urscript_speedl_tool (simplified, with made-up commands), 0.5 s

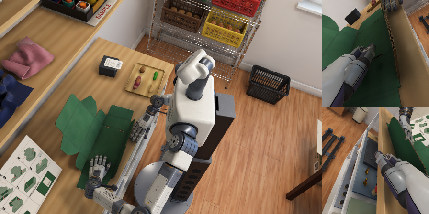R 125 1536 953, -9 99 -15, -51 -17 -84, 29, tips 55 104 74, 27 144 97, 4 153 102, -18 145 97, -40 123 85. L -97 1541 668, 1 97 24, -3 24 -97, 27, tips 56 -104 74, 27 -143 97, 2 -147 108, -18 -145 97, -40 -123 85. Base. Camera 2366, 12 79 60, 99 -15 0

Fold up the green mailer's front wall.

right: speedl(in_tool([-0.069, 0.013, -0.001, -0.01, 0.00, 0.02]), a=5)
right: rq_move(178)
right: set_thumb([0.000, 0.000, 0.000])
right: set_index([0.000, 0.000, 0.000])
right: set_middle([0.000, 0.000, 0.000])
right: set_ring([0.000, 0.000, 0.000])
right: set_little([0.000, 0.000, 0.000])
left: speedl(in_tool([-0.060, 0.004, 0.000, 0.02, 0.00, 0.04]), a=5)
left: rq_move(184)
left: set_thumb([0.000, 0.000, 0.000])
left: set_index([0.000, 0.000, 0.000])
left: set_middle([0.005, -0.008, -0.007])
left: set_ring([0.000, 0.000, 0.000])
left: set_little([0.000, 0.000, 0.000])
set_base([0.000, 0.000, 0.000])
